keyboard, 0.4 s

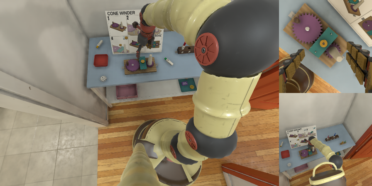R 28 604 532, -6 98 17, 63 -10 77, 96. Camera 787, 0 93 36, 100 0 0

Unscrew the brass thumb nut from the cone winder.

> f14 w5 k8 q1 l3 x53
